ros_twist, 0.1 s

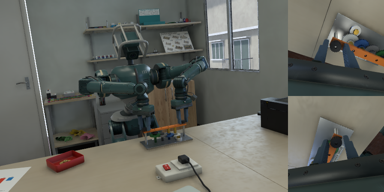R 505 -89 849, -1 0 -100, -81 -58 1, 35. L 502 130 849, 0 0 -100, 20 -98 0, 35. Base. Camera 1726 -459 1233, -94 29 -17, 31 94 -10

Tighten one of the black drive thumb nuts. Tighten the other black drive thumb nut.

right_twist: {linear: {x: -0.003, y: 0.005, z: 0.002}, angular: {x: 0.08, y: -0.03, z: 2.21}}
right_gripper: {position: 0.035}
left_twist: {linear: {x: 0.000, y: 0.000, z: -0.003}, angular: {x: 0.00, y: 0.01, z: 2.18}}
left_gripper: {position: 0.035}
cmd_vel: {linear: {x: 0.000, y: 0.000}, angular: {z: 0.00}}
